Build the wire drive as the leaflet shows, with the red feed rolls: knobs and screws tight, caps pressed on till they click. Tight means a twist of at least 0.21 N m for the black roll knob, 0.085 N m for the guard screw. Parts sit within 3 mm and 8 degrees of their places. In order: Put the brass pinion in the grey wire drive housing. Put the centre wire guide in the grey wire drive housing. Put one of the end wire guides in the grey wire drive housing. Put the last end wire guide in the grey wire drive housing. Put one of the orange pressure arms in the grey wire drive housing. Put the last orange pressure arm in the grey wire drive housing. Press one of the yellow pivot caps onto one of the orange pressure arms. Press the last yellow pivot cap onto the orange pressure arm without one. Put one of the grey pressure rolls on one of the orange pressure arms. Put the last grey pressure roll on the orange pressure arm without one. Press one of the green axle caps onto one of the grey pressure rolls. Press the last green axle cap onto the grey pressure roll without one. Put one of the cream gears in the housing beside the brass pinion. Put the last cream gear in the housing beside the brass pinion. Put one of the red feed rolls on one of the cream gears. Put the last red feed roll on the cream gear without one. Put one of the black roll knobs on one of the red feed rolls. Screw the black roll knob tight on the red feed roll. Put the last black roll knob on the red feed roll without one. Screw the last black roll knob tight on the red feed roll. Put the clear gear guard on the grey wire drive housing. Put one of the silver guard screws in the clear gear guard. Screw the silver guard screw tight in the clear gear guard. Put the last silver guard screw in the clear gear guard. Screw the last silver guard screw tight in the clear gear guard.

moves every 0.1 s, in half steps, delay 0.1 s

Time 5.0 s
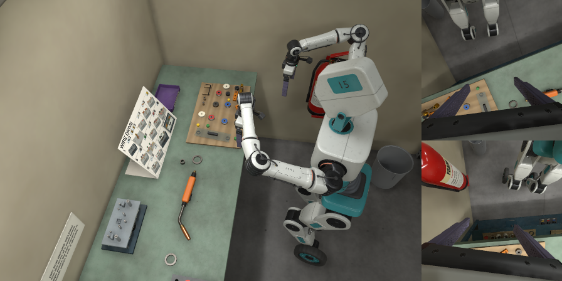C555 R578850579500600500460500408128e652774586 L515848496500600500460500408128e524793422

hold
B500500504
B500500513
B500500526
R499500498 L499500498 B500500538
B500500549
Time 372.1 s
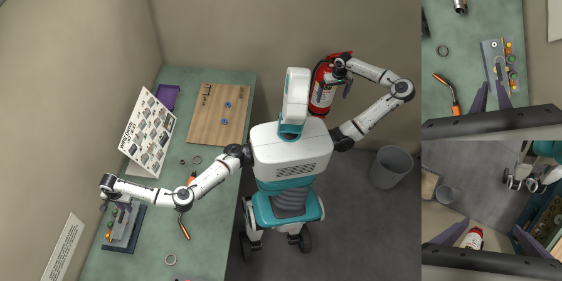C555 R635850550500600500401500488128e680774487 L375861412500600500403500523023e446808399

B500500442
R500500498 L498500500500502500500 B500500448
B500500461
R500500500 L499500498500500500500 B500500479
L501500496
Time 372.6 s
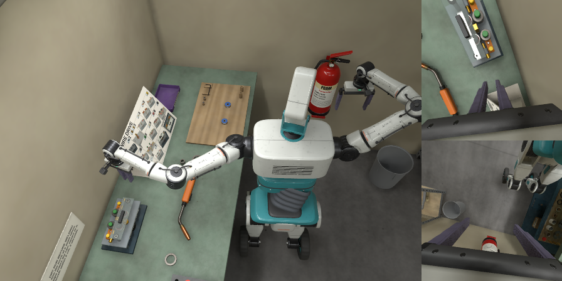C555 R654850534500600500400500507128e686774466 L372861449500600500409500541023e440808420

R499500503
hold
hold
L500500500
hold
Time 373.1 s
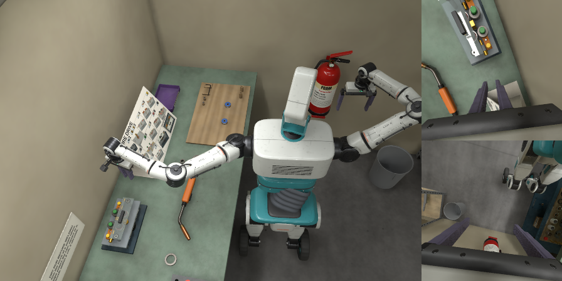C555 R654850535500600500400500507128e685774467 L372861448500600500409500541023e440808420

hold
L505476509
L512458521500498500500
L530472551500490500500
L547496581500482500500
L556512599500478500500
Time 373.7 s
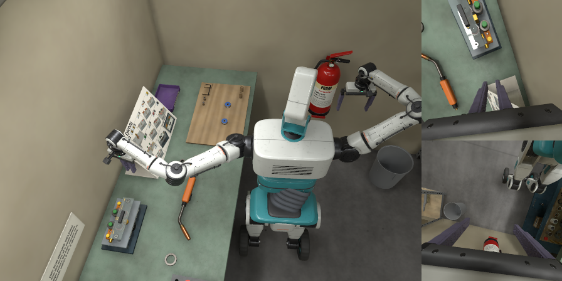C555 R654850535500600500400500507128e685774467 L378856459499600500406500534023e440805420

L561520605500476500500
L562522609501478497500
L562522609501478497500
L562522609502478499500
L564522608502478499500
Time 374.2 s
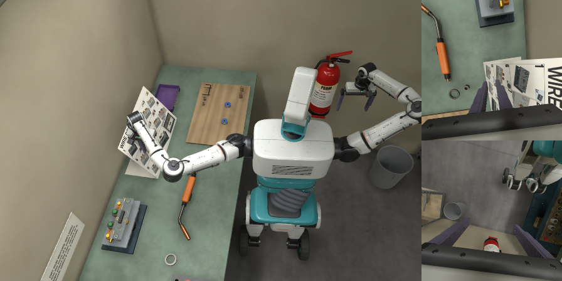C555 R654850535500600500400500507128e685774467 L395861489499600500401499513023e436807427

L563522607501476497500
L562524607501476497500
L562524607502478499500
L562522609502478499500
L563520607502478499500
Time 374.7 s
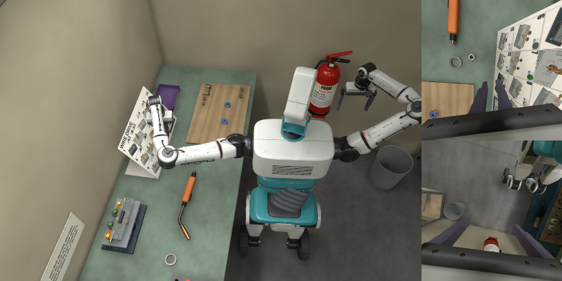C555 R654850535500600500400500507128e685774467 L413868520500600500400500491023e428809447

L561522607500478500500
L562522607500478500500
L561522607502478499500
L562522607502476499500
L561522607502476499500
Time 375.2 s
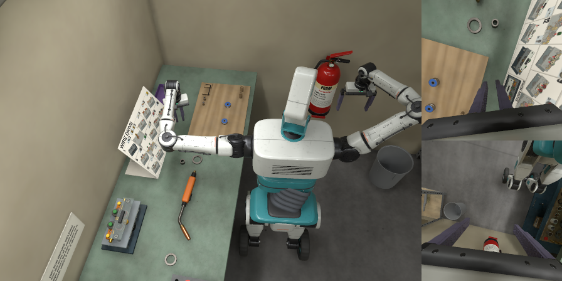C555 R654850535500600500400500507128e685774467 L430874550500600499405500469023e427821477

L562522609503478501500e531534606
L563522607501478502500e542522606
L561520607501478502500e554524606
L561522605503480501500e561518601
L556524599502480499500
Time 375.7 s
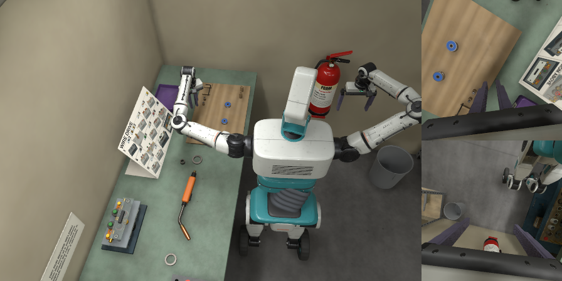C555 R654850535500600500400500507128e685774467 L450881583500600499415500448023e441828507

L548524589503480501500
L533534560503488501500
L516540530503496501500
L502528510503498501500
hold
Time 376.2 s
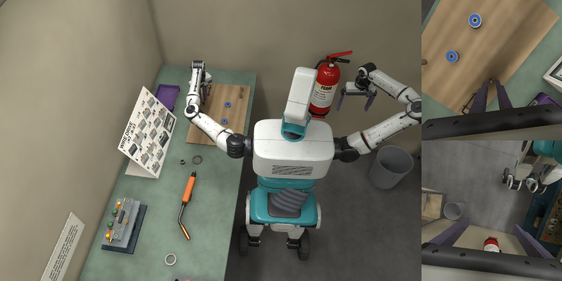C555 R654850535500600500400500507128e685774467 L456888594500600499419500441023e453831520

L498500501
hold
L498504501
L501514502
L501526504
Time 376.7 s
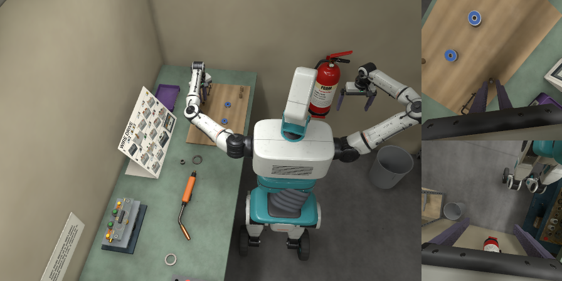C555 R654850535500600500400500507128e685774467 L456890594500600500419500441023e452831519

L501528502
L501524502
L500512500
hold
hold
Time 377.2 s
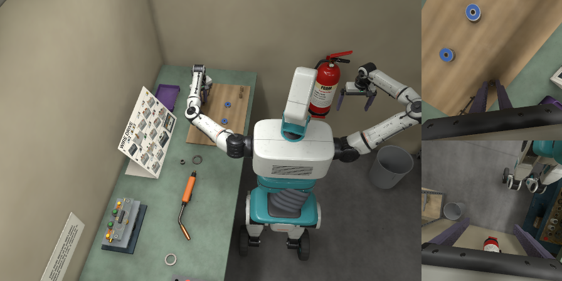C555 R654850535500600500400500507128e685774467 L456894594500600500419500441023e453833519

L500500500
L500500500500500500477
hold
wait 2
L500496500
L500474500
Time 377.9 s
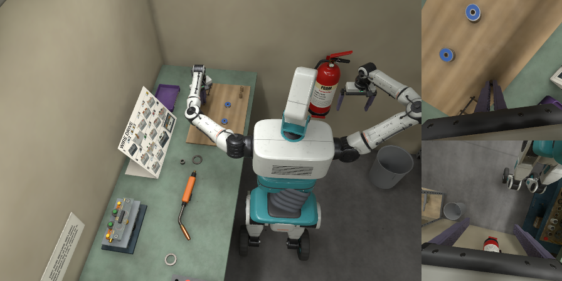C555 R654850535500600500400500507128e685774467 L456894594500600500419500441009e453833519

L499448498
L493428486500494500500
L484420470500486500500
L469442439500466500500
L456470410499446498500e430490422
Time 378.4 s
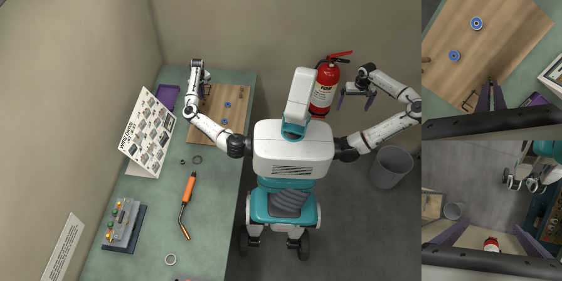C555 R654850535500600500400500507128e685774467 L454878589500600501425501434009e446828514

L447486394499438498500
L447490387497436497500
L446490385497434497500
L445490386497434499500
L445490388497436499500
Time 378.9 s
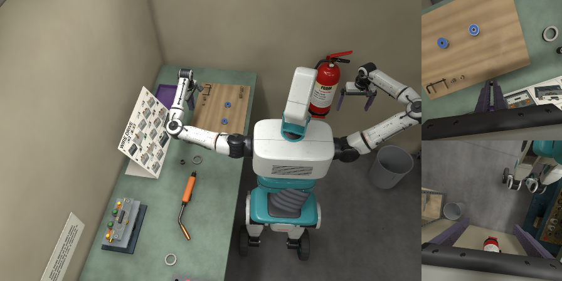C555 R654850535500600500400500507128e685774467 L439874559499600501476501403009e429823483

L445490388499436498500
L445490386499436498500
L445488386499436498500
L445488388499436498500e514456390
L446490390497436499500e522466398
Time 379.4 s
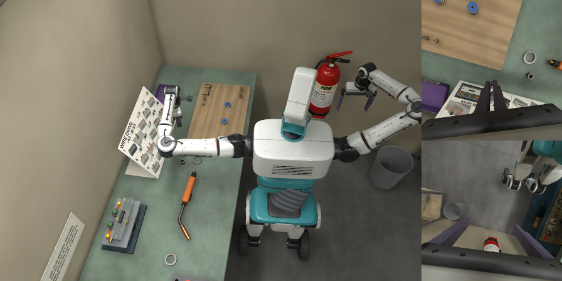C555 R654850535500600500400500507128e685774467 L422870525500600501543501410009e428809450

L444490391497436499500e529468406
L443488389499436498500e535472410
L445488388500436500500e539476417
L445488388498438501500e541480427
L446488390498438501500e540486436
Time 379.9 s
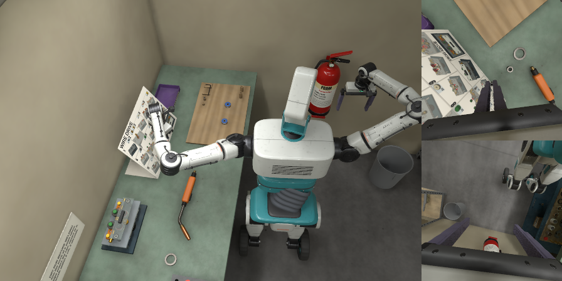C555 R654850535500600500400500507128e685774467 L407867494500600501587500451009e438802425

L444488391498436501500
L443490389498436501500
L445490388500438500500
L445488388500438500500
L446488390498436501500
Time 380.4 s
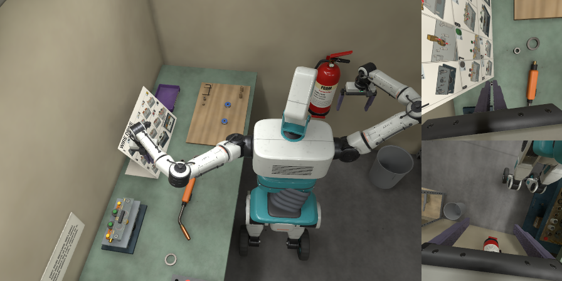C555 R654850535500600500400500507128e685774467 L393864465500600501600499505009e448799413

L444488391498436501500
L443488389498438501500
L445490388498438501500
L447492394496438501500
L454496411496446501500
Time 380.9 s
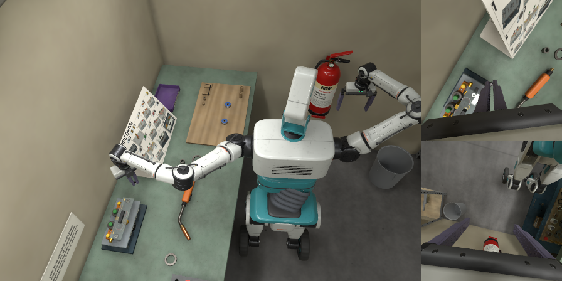C555 R654850535500600500400500507128e685774467 L378861434501600502578498563009e449798412

L464504432498460501500
L479520461498478501500
L491530486
L497520497
hold
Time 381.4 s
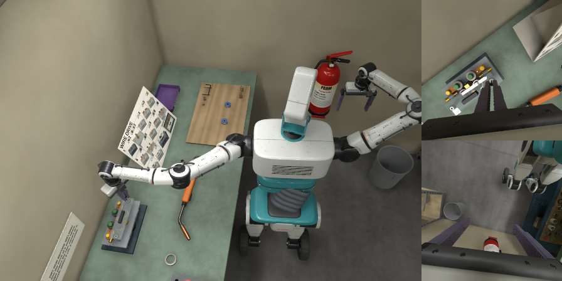C555 R654850535500600500400500507128e685774467 L371865421500600500559499581009e446801414

hold
L501500502
hold
L503504501
L503506501
L500506500
L500504500
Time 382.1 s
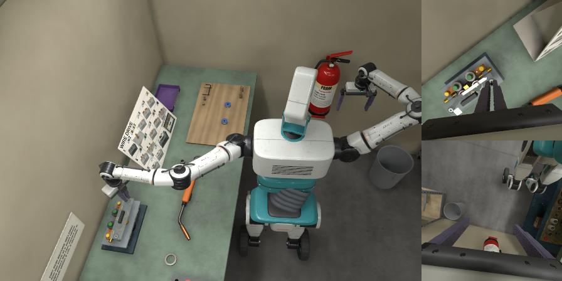C555 R654850535500600500400500507128e685774467 L372866421500600500560500580009e446802413

hold
hold
L500506500
L500514500
L501514502
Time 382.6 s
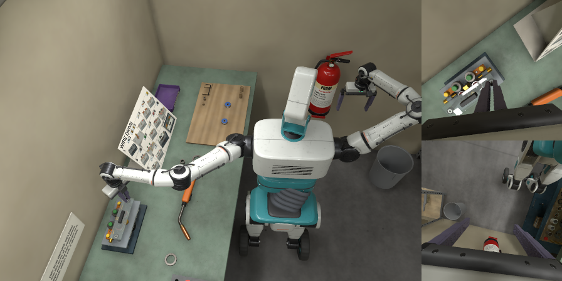C555 R654850535500600500400500507128e685774467 L372868421500600500560500580009e446803413

L499508503
L499504503
hold
hold
L499502503501546502500
L499502503501594502500
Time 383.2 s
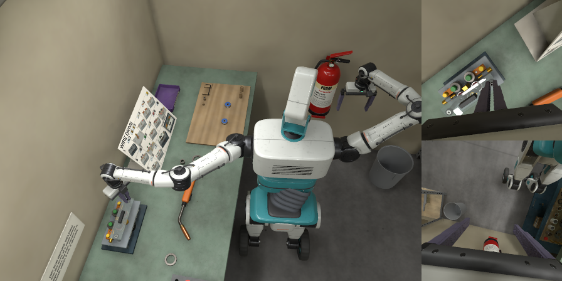C555 R654850535500600500400500507128e685774467 L372869421500600500563500577009e446803413

L499502503500610500500
L499502503500610500500
L499502503500610500500
L499502503502610499500
L499502503502610499500
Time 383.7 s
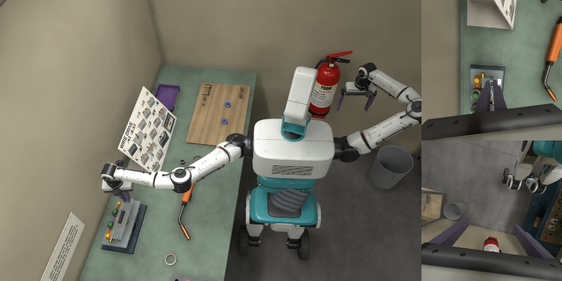C555 R654850535500600500400500507128e685774467 L372869421500600500597500474009e446806412

L499502503500610500500
L499502503500610500500
L500502504500610500500
L499502503500610500500e501498502
L499504503500610500500
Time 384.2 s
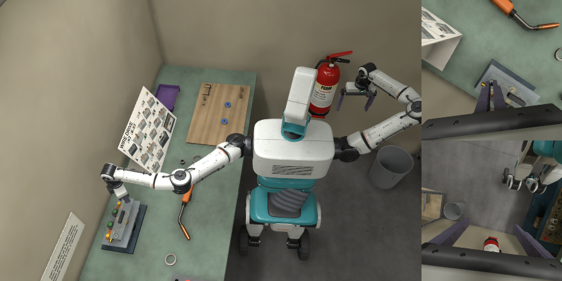C555 R654850535500600500400500507128e685774467 L371869421500600500525500403009e446808412

L499504503500610500500
L499504503500612500500
L499504503500612500500
L499504503500610500500
L499504503500610500500
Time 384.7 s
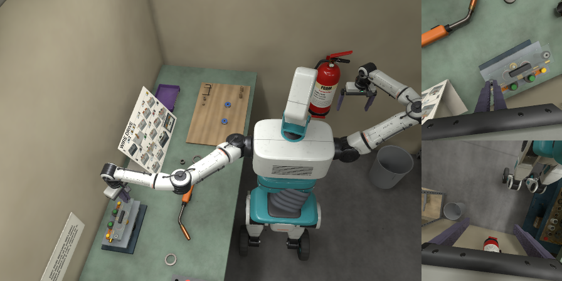C555 R654850535500600500400500507128e685774467 L371869421500600500428500431009e446809412

L499504503500610500500
L499504503500610500500
L499504503500610500500e502498499
L499504503500610500500
L499504503500610500500
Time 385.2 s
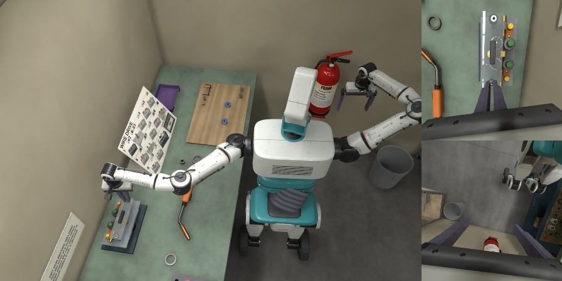C555 R654850535500600500400500507128e685774467 L372869421500600500404500529009e446810412

L499504503500610500500
L499504503502610499500
L499504503502610499500
L499504503500602500500
L499504503501564502500
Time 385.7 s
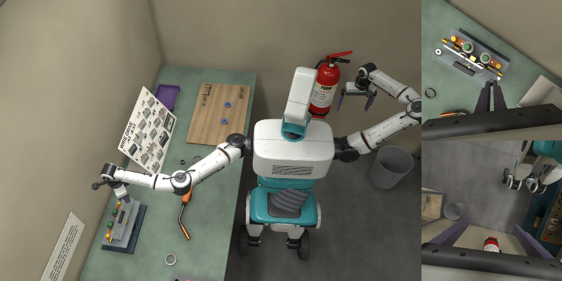C555 R654850535500600500400500507128e685774467 L372869421500600500467500594009e445811412

hold
L499504503502504499500
hold
hold
L499504503500500500515
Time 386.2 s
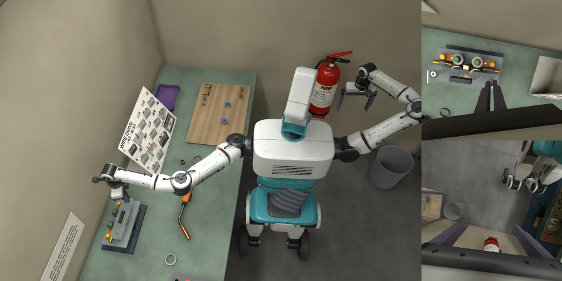C555 R654850535500600500400500507128e685774467 L372869421500600500485500599009e446811412

L499504503500500500510
hold
hold
L498500501500492500500
L500498500500452500500
L500498500500410500500e500494500
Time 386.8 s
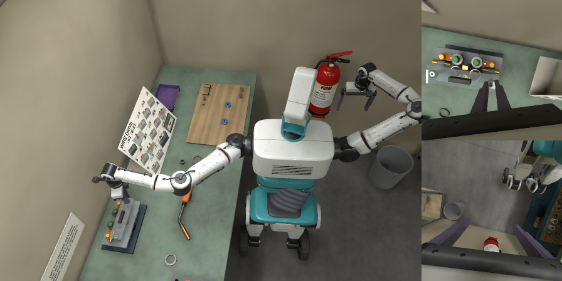C555 R654850535500600500400500507128e685774467 L372869422500600500478500598019e445811412

L500498500500394500500
L499500498500390500500
L500500500500390500500e501494502
L500500500500390500500
L500500500500390500500
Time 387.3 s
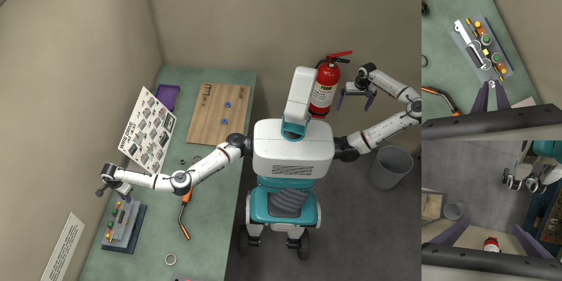C555 R654850535500600500400500507128e685774467 L371869422500600500405500532019e446810412

L500500500500390500500
L500500500500392500500
L500500500500392500500
L500500500500390500500e500492500
L500500500502390499500
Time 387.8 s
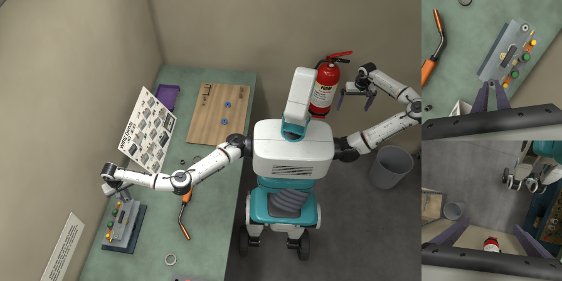C555 R654850535500600500400500507128e685774467 L371869422500600500434500425019e446809412

L500500500502390499500
L500500500500390500500
L500500500500390500500e501488502
L502500499500390500500
L502500499500390500500
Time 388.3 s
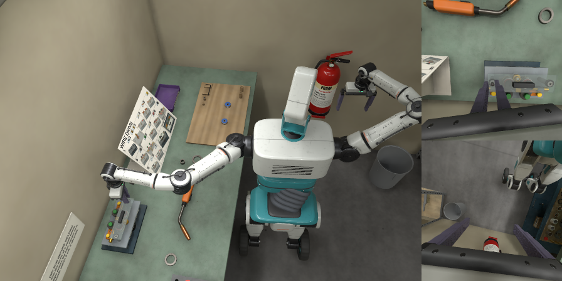C555 R654850535500600500400500507128e685774467 L371869422500600500523500403019e446807412

L500500500502392499500
L500500500502392499500
L500500500500390500500
L500500500500390500500
L500500500500390500500
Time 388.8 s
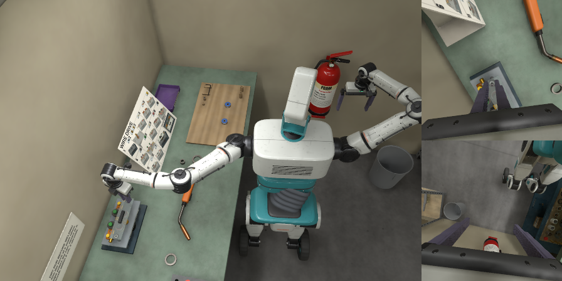C555 R654850535500600500400500507128e685774467 L372869422500600500596500472019e446806412

L500500500500390500500e501488502
L500500500500392500500
L500500500500392500500
L500500500500398500500
L500500500500436500500
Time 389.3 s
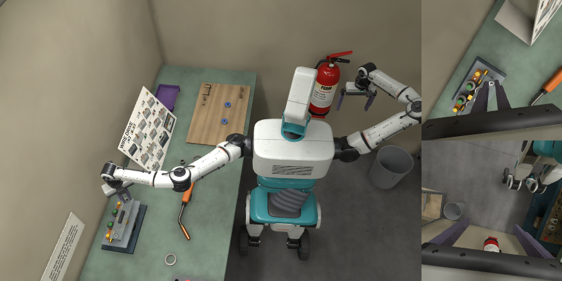C555 R654850535500600500400500507128e685774467 L372869422500600500572500569019e446804413

hold
hold
hold
L500500500500500500482
hold
hold
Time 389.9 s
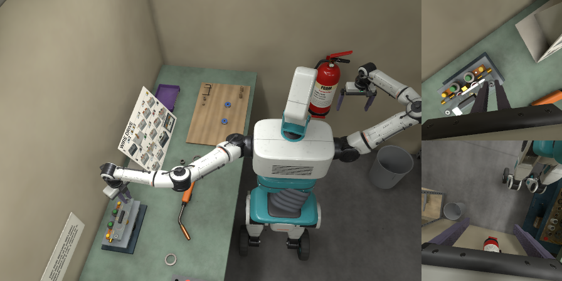C555 R654850535500600500400500507128e685774467 L372869422500600500558500582019e446804413

hold
hold
L501500502
hold
hold
L501500502500526500500
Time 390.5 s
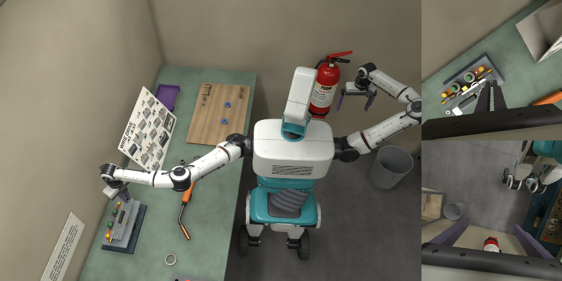C555 R654850535500600500400500507128e685774467 L371869421500600500558500582009e446804413

L501500502500570500500
L501500502500600500500
L501500502500610500500
L501500502502610499500
L500500500502608499500e500502500
